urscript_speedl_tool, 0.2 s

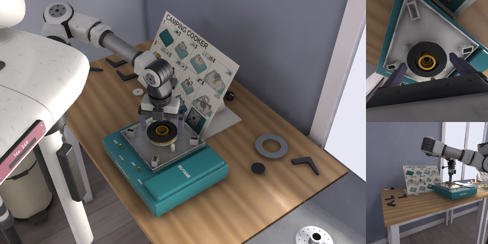R -72 967 965, 0 100 0, 98 0 -19, 109. Base. Camera 1089, 0 70 72, 100 1 0

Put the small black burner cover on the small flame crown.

speedl(in_tool([-0.001, 0.098, -0.089, 0.00, 0.00, 0.00]), a=5)
rq_move(2)
set_base([0.000, 0.000, 0.00])
